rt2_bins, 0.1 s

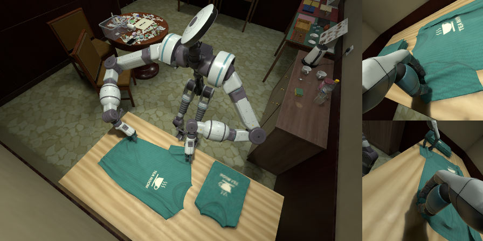R 595 -241 821, 0 -1 -100, 1 100 -1, 22, tips 21 36 153, 30 77 154, 6 79 154. L 499 212 821, 0 0 -100, -85 -53 0, 33, tips 22 -31 153, 30 -84 154, 6 -85 155. Base. Camera 985 370 2012, -51 -24 -83, -49 87 5

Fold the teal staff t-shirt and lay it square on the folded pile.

0 128 128 128 128 128 128 215 128 131 127 128 125 127 128 128 128 128 128 129 128 128 128 196 128 124 127 128 130 127 128 128 127 128 128 128
